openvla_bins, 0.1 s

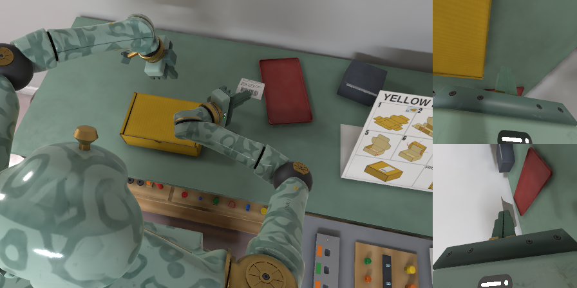R 86 -140 871, 75 -44 50, -11 66 75, 0. L -132 -213 923, 28 27 92, 13 -96 25, 0. Base. Camera 903, 0 -40 -92

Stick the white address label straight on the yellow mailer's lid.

110 132 130 128 127 125 0 128 128 128 128 128 128 0 128 128 128
